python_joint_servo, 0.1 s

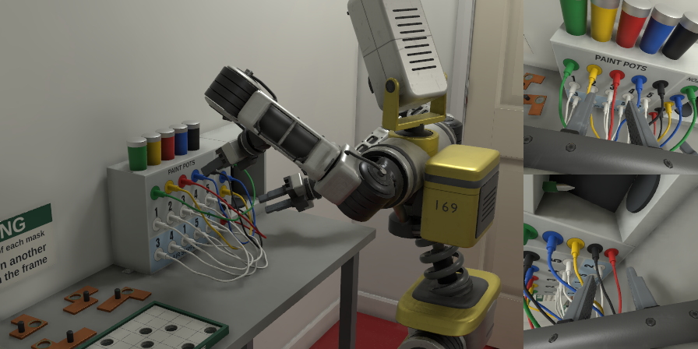R joints 89 61 -125 118 -27 -32 -10, 512 -175 94, 82 44 -37, 0 -64 -77, 44. L joints 130 21 -122 118 57 -66 -72, 511 65 264, 82 0 -57, 0 -100 -1, 43. Torso joints 383. Base. Camera -439 1338 756, 51 -80 -31, -84 -54 0
right.servo_j([1.559, 1.061, -2.176, 2.052, -0.475, -0.550, -0.180])
right.gripper.move(0.044)
left.servo_j([2.268, 0.375, -2.130, 2.067, 0.998, -1.156, -1.260])
left.gripper.move(0.043)
torso.move(0.383)
base.move(0.000, 0.000, 0.000)

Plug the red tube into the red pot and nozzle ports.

right.servo_j([1.602, 1.251, -2.172, 2.192, -0.415, -0.489, -0.313])
right.gripper.move(0.059)
left.servo_j([2.351, 0.435, -2.117, 2.191, 1.044, -1.190, -1.242])
left.gripper.move(0.058)
